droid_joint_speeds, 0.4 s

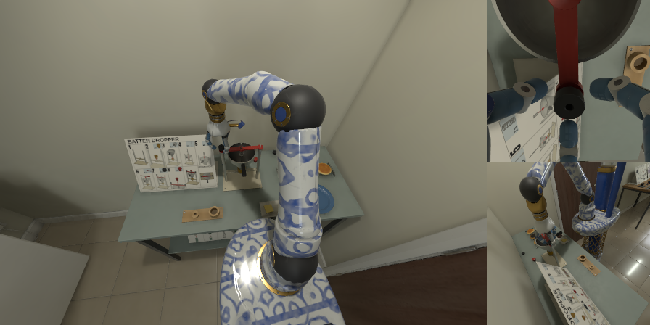R joints 11 29 37 89 -18 68 -113, 530 127 289, 0 1 -100, -78 62 1, 43, tips 0 -30 146, 25 15 146, -25 15 147. Torso joints 587. Base. Camera 14 135 806, 61 -13 -78, -21 -98 0

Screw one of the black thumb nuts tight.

[0.04, 0.01, 0.06, 0.00, -0.03, 0.01, -0.30, 0.70, 0.000, 0.000, 0.000, 0.000, 0.000, 0.000, 0.000, 0.000, 0.000, 0.000, 0.000, 0.000, 0.000]
